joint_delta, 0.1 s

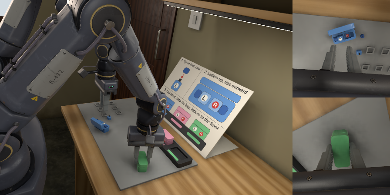R joints -6 37 -6 106 -26 40 -48, 452 -203 32, 0 0 -100, -94 35 0, 30. L joints -29 33 0 106 -22 53 45, 400 36 115, 0 0 -100, 0 100 0, 19. Torso joints 440. Base. Camera 131 -673 531, 49 76 -43, 87 -48 13

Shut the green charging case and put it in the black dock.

R491490495487516522530492 L499502489508503488527500 B500500500
